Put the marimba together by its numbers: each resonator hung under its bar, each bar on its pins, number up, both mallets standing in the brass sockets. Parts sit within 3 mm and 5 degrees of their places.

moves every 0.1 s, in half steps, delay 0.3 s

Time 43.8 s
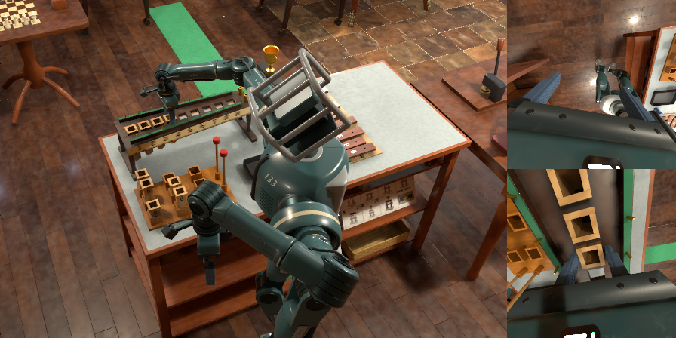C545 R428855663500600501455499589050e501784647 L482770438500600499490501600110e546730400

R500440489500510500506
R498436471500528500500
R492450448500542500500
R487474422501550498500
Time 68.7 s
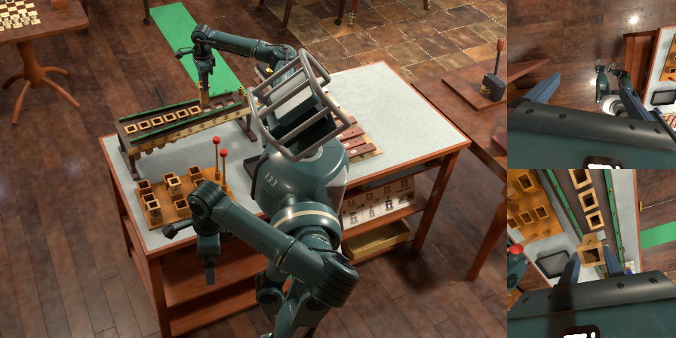C545 R463823678500600500459500591041e534775653 L483770438500600499490501600110e546730400

hold
hold
hold
hold
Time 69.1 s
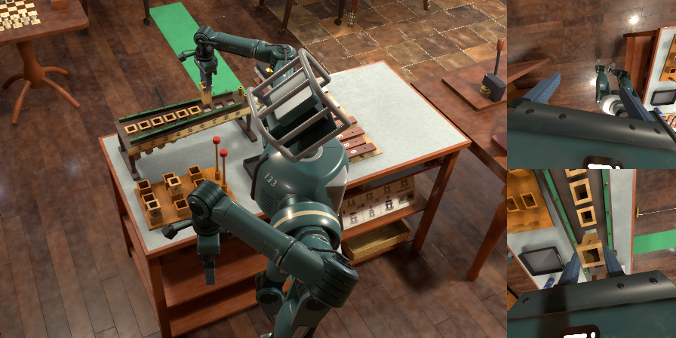C545 R464827680500600500455500589041e534775653 L483770438500600499490501600110e546730400

hold
R500510500
R500522500
R500528500
R500530500
R500536500
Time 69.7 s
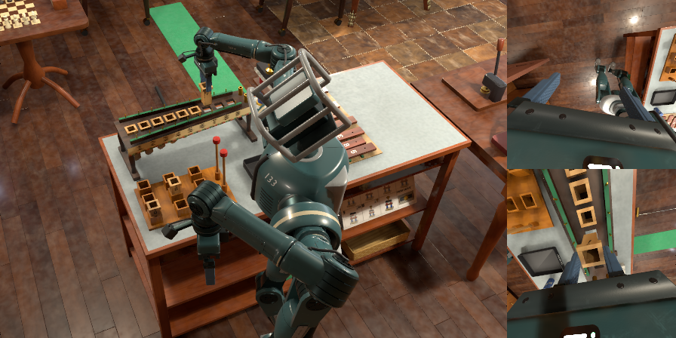C545 R464830680500600500455500589041e534775653 L483770438500600499490501600110e546730400

R500540500
R500546500
R500552500
R500554500
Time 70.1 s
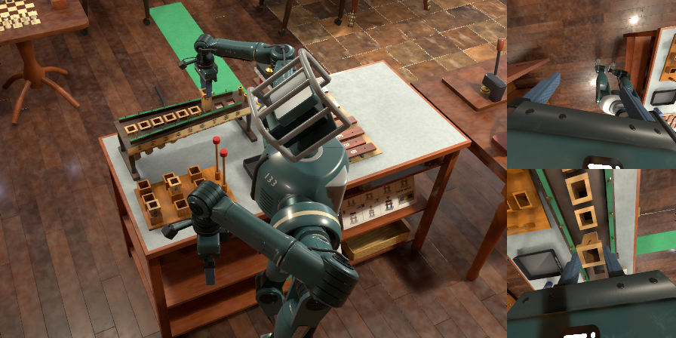C545 R464839680500600500455500589041e534775653 L483770438500600499490501600110e546730400

R497552501
R499542502
R500530500
R500518500
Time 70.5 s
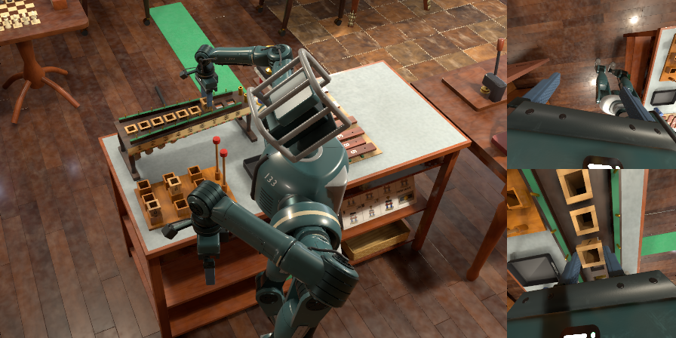C545 R464849681500600500454500589041e531775653 L483770438500600499490501600110e546730400

R500510500
R500504500
hold
R500500500
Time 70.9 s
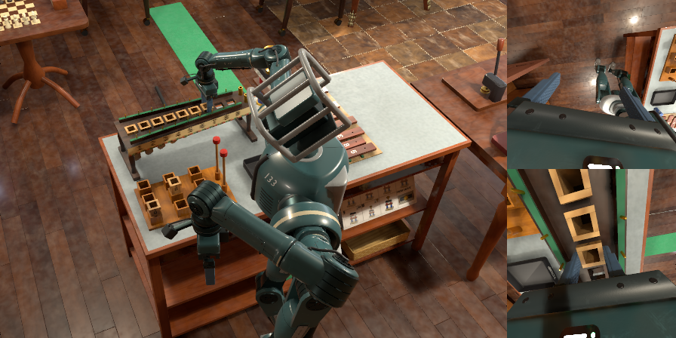C545 R464854681500600500455500589041e530776653 L483770438500600499490501600110e546730400

hold
R500500500501500498510
R500500500501500498509
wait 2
R500496500
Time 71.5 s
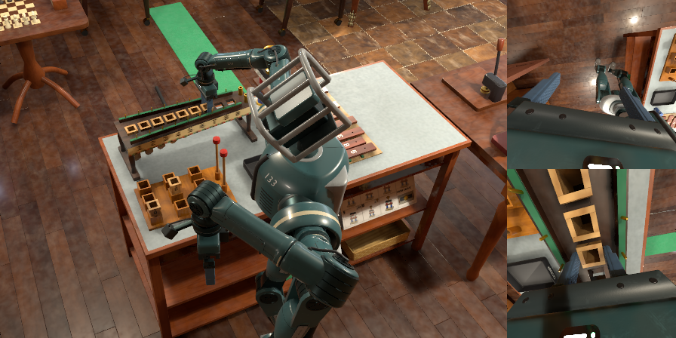C545 R464854681501600500454500589051e530776653 L483770438500600499490501600110e546730400

R500474500
R499450497500502500506
R498430489500516500500
R495422479500530500500e519502501
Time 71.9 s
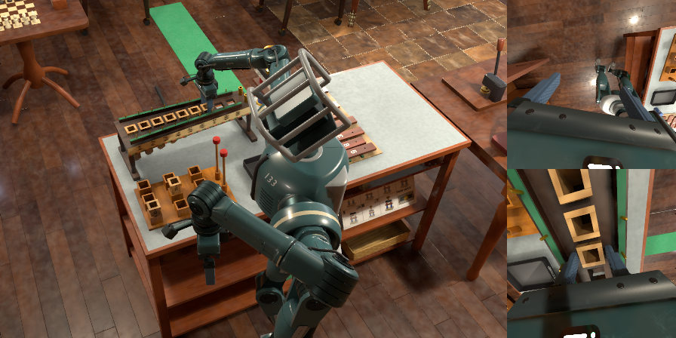C545 R464852681501600501454500589050e530776653 L482770438500600499490501600110e546730400

R489438462500536500500
R482462440500536500500
R478488419500542500500
R474508405498548499500
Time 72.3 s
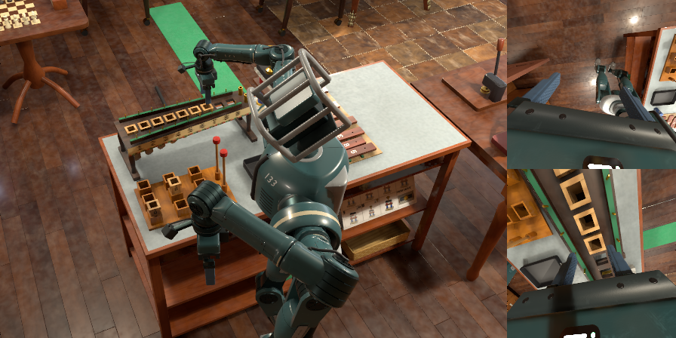C545 R462837676500600501472499596056e534775653 L483770438500600499490501600110e546730400

R471522397498550499500
R469530396500550500500
R469532396500552500500
R471534397500552500500
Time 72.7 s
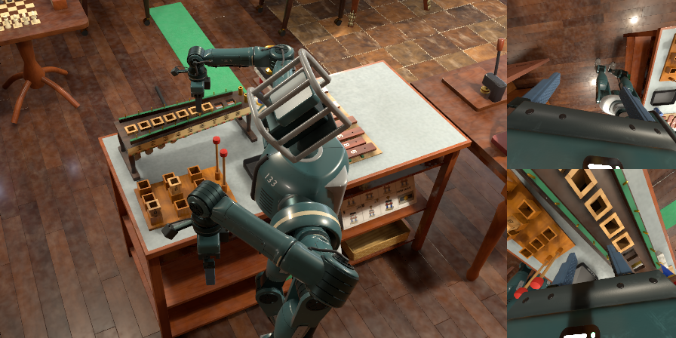C545 R456837655500600501507499600056e531775653 L483770438500600499490501600110e546730400

R471534397500552500500
R471532397500552500500
R471532397498552499500
R471534397499552502500
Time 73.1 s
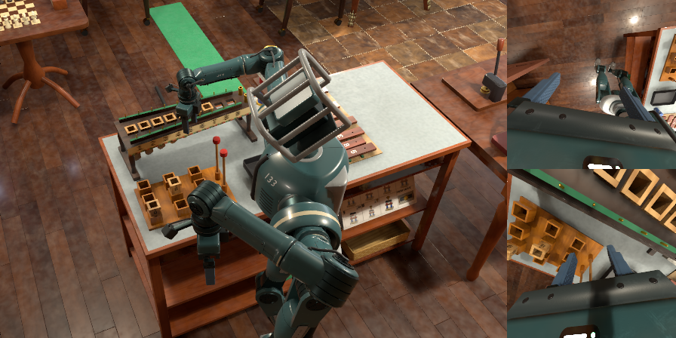C545 R450845632501600501544499590056e521778652 L483770438500600499490501600110e546730400

R473534398499552502500e428520477
R472534399500552500500
R475538413500548500500
R481544433500540500500
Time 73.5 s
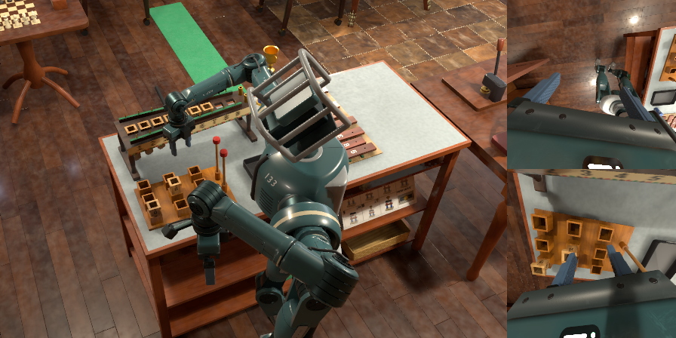C545 R443852609501600500576499565056e506784648 L483770438500600499490501600110e546730400

R489540462499524502500
R496534488499510502500
R500520500
hold
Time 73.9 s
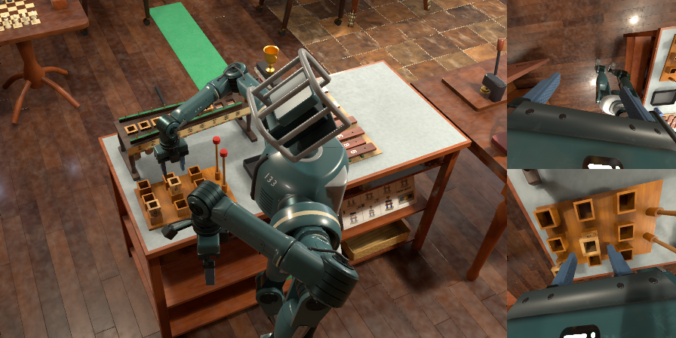C545 R439861594501600500591499541056e494789642 L482770438500600499490501600110e546730400

hold
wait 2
R502520501
R502538501
R500540500
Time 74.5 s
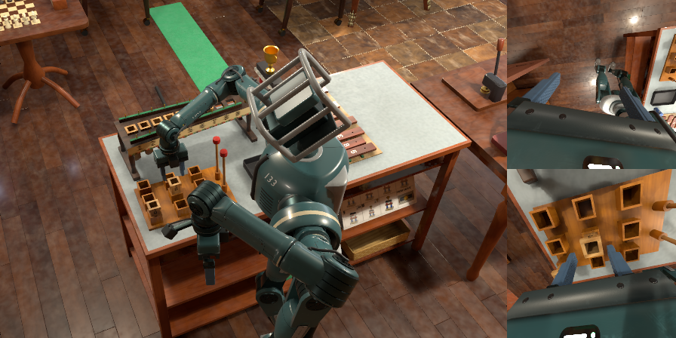C545 R439864594500600500592500540056e494790642 L483770438500600499490501600110e546730400

R500530500
R501516498
R500504500
hold
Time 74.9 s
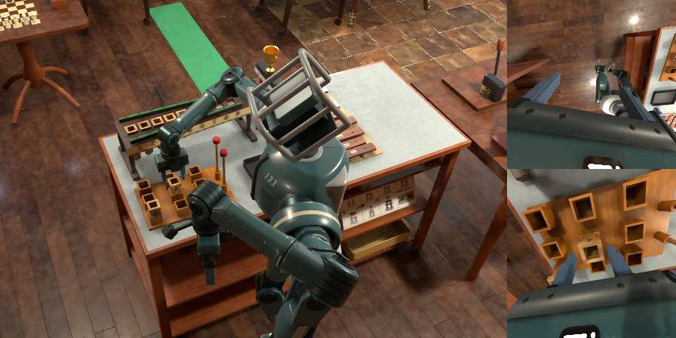C545 R439871594501600500592499540056e493793641 L482770438500600499490501600110e546730400

R500500500500500500477
R500500500
hold
hold
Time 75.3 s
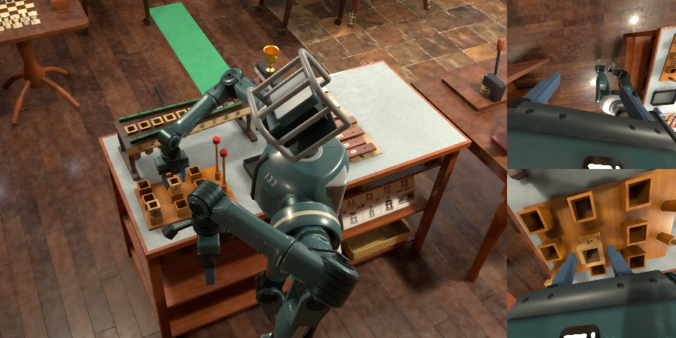C545 R439872594500600500592500540048e493793641 L483770438500600499490501600110e546730400

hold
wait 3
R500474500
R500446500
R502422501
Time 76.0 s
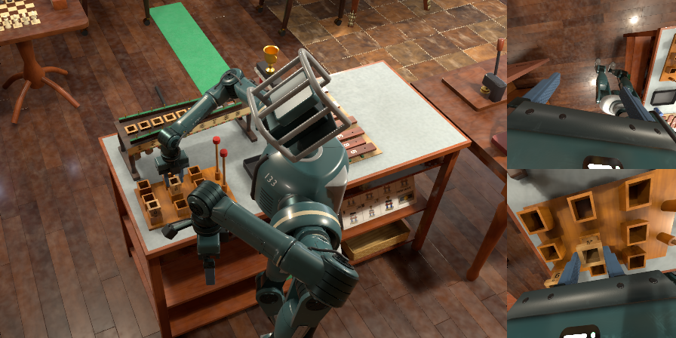C545 R439872594501600500592499540041e493793641 L482770438500600499490501600110e546730400

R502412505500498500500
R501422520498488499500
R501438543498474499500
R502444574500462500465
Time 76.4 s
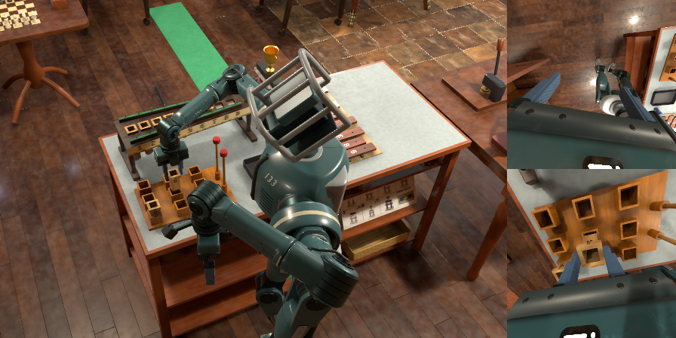C545 R439856595500600500591500541042e495788643 L483770438500600499490501600110e546730400

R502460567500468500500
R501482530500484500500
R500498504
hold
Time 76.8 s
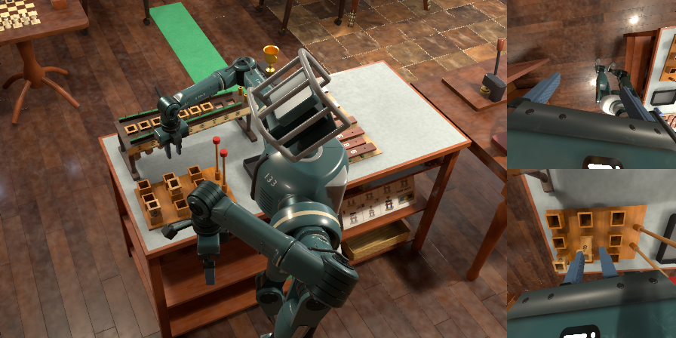C545 R440844607500600499580501560019e503783648 L483770438500600499490501600110e546730400

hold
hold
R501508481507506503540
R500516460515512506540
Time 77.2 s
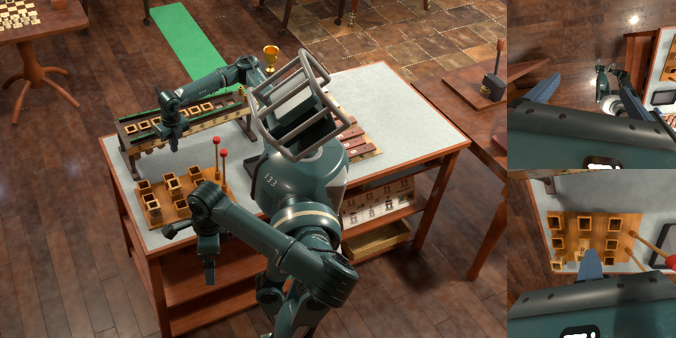C545 R440844608500600500579500562000e504783648 L483770438500600499490501600110e546730400

R500526438522518509540
R501536425528522511540
R501546425531524510540
R501550436529524507500
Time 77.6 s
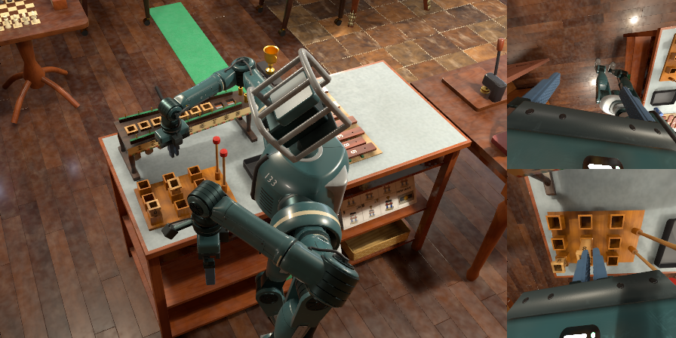C545 R440847600496599510584497555016e497786645 L483770438500600499490501600110e546730400

R501544464524518505500
R500532489514510503500
R500518500506504502500
hold
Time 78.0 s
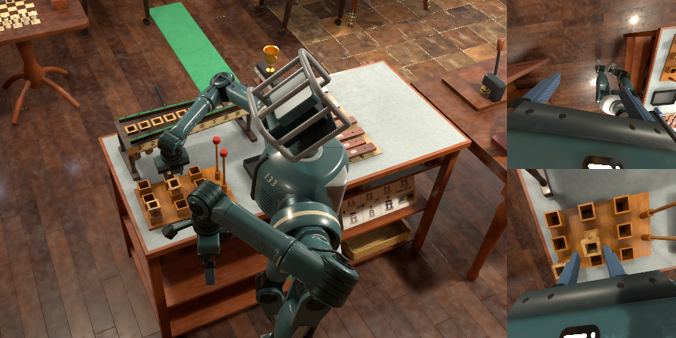C545 R440857586495595532592492539052e481794633 L482770438500600499490501600110e546730400

hold
hold
hold
R500524506498500499500
R499546513
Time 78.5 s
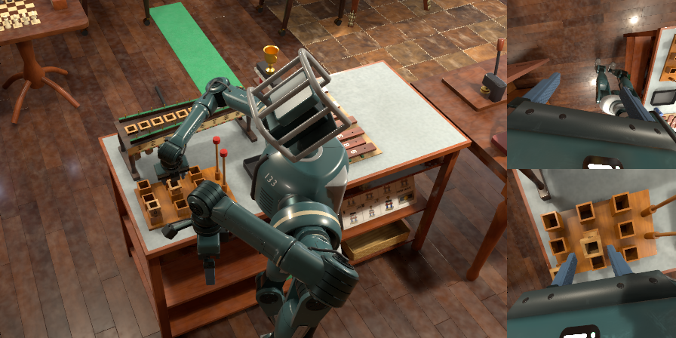C545 R440860586494594535592492537056e480795632 L483770438500600499490501600110e546730400

R499544513498500499500
R498530510
R500516506
hold
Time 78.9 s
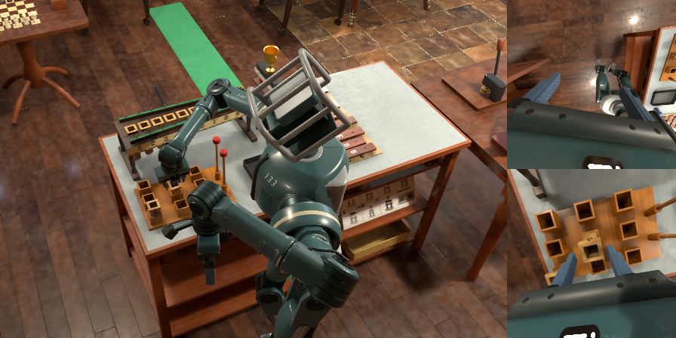C545 R440867588495594534592491537056e482797632 L482770438500600499490501600110e546730400

hold
R501500498500500500477
hold
hold
hold
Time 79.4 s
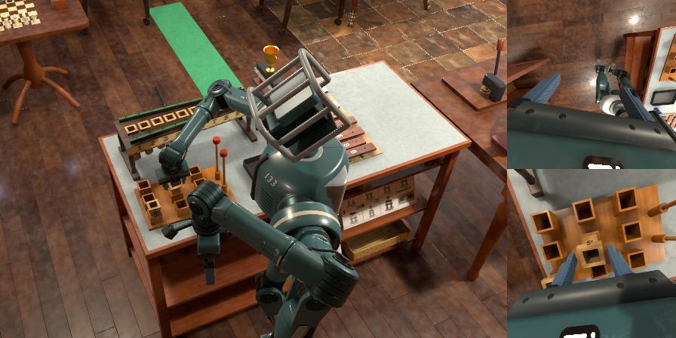C545 R440869589495594533592492538056e482798632 L483770438500600499490501600110e546730400

hold
hold
hold
R500500500500500500490
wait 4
R501492498
R500484494
R501474492e494484500
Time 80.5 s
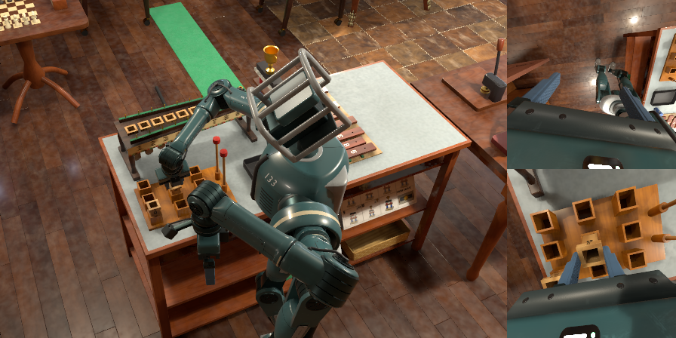C545 R440869589495594533592492537041e482798632 L483770438500600499490501600110e546730400

R502468488
R503462486
R501456485
R502448490
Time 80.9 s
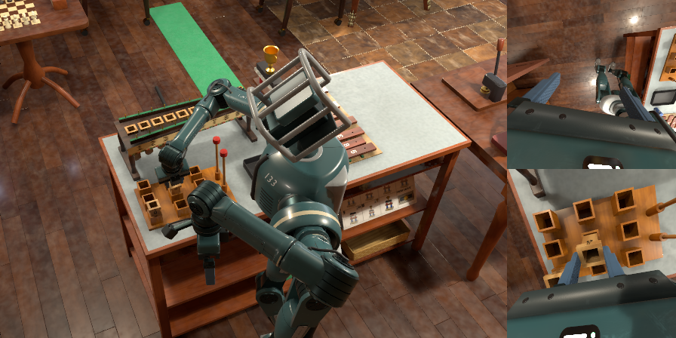C545 R440865588495594533592492537041e481795632 L483770438500600499490501600110e546730400

R501440498500498500500
R502426507496486499500
R504414517494474498500
R512416537494466498500
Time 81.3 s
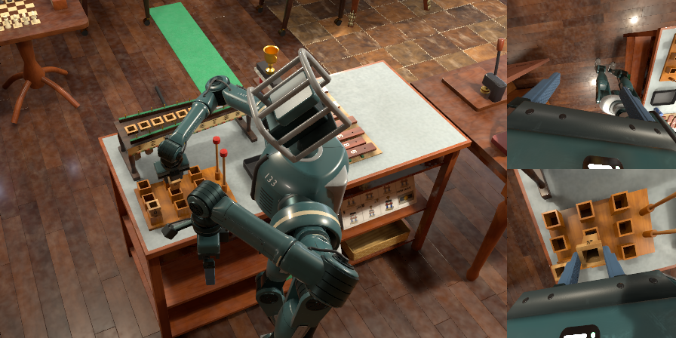C545 R440854585495594533592492538041e480792632 L482770438500600499490501600110e546730400

R517430556493464495500
R525446576491462495500
R529460592491458495500
R535472605491454495500
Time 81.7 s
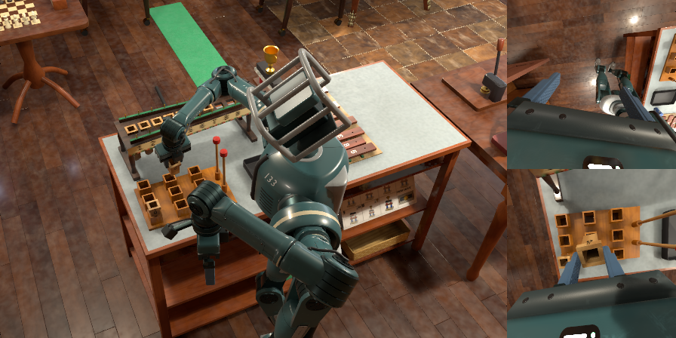C545 R442836591489595528582493557041e491784641 L482770438500600499490501600110e546730400

R537480610493454495500
R537484610494454493500
R539484611495454492500
R538484613495452492500e591494503
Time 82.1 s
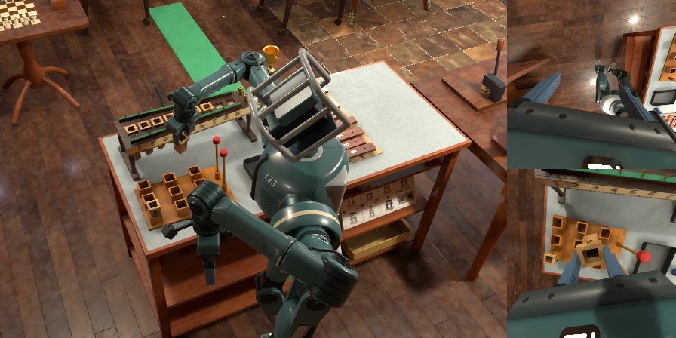C545 R449828612485597517559495581041e519778652 L483770438500600499490501600110e546730400

R538484613495452492500e574498496
R538484613497454492500e553496495
R540484614499452491500e536494495
R540484614499452491500e520500497
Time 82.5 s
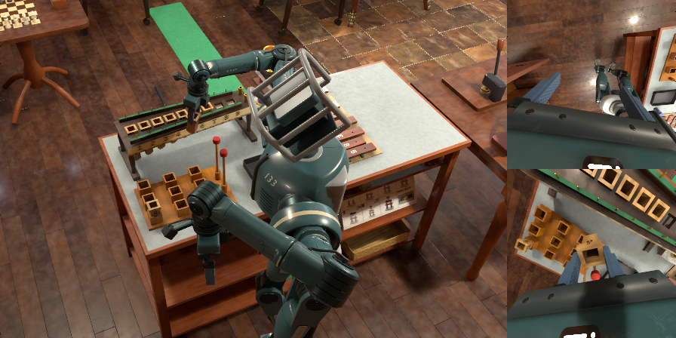C545 R458824637487599507527497596041e540775652 L483770438500600499490501600110e546730400

R540486614500452489500
R539494611500454489500
R537506606502456490500
R529524586503460493500
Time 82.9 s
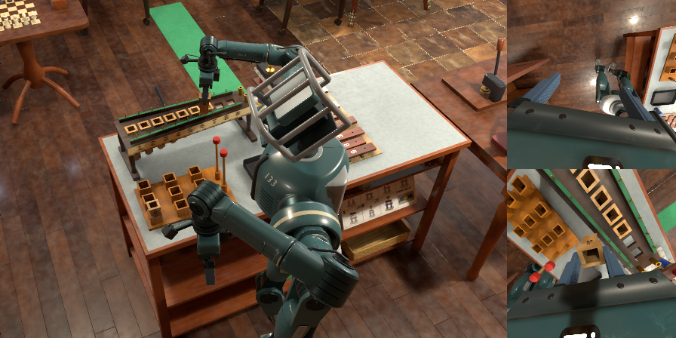C545 R467820663492600501492498600041e545775651 L483770438500600499490501600110e546730400

R520540561503468493500
R509544531502480494500
R503538510503490499500
R500522500502496501500
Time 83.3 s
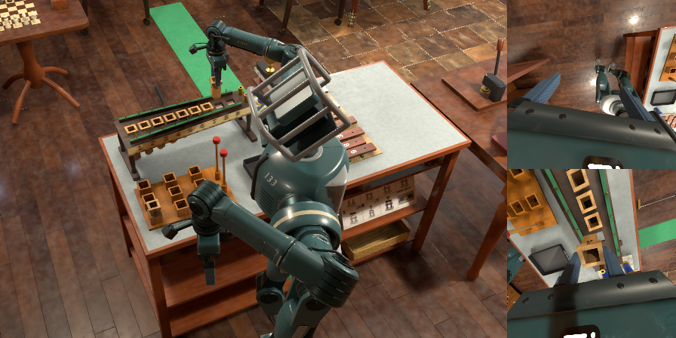C545 R475825685499600499459500591041e543774652 L483770438500600499490501600110e546730400

hold
hold
hold
hold
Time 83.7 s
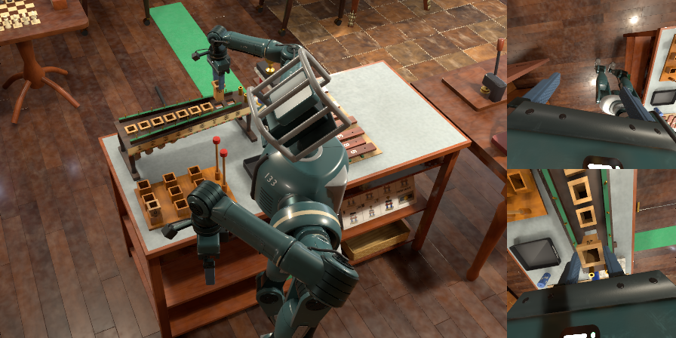C545 R475830686500600500455500589041e543774652 L483770438500600499490501600110e546730400

hold
R499508502498500499500
R499518502
R497526501
R500530500
R500536500
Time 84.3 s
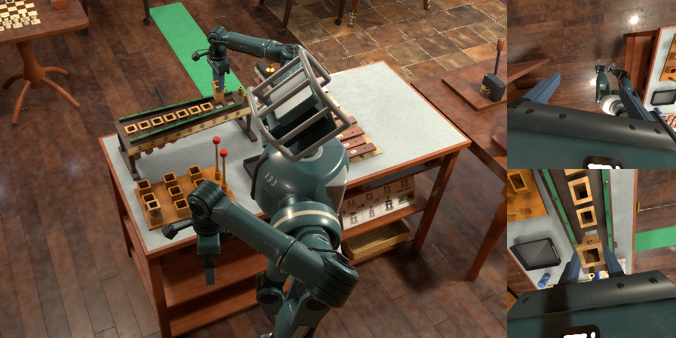C545 R475831687500600499455501589041e542774652 L483770438500600499490501600110e546730400

R500544500e497510501
R500560500
R500572500
R500558500
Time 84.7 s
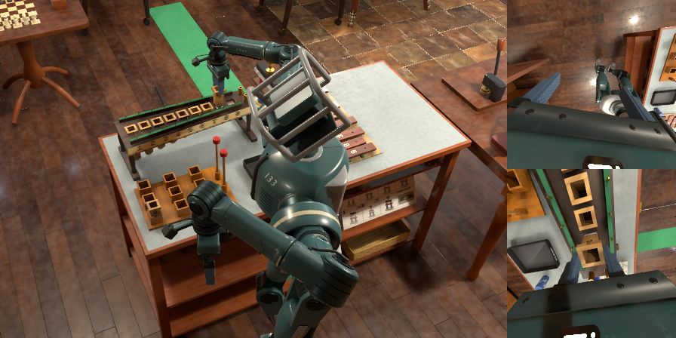C545 R475839687501600499455501589041e541775652 L483770438500600499490501600110e546730400

R500536500
R500520500
R500510500
R498504499
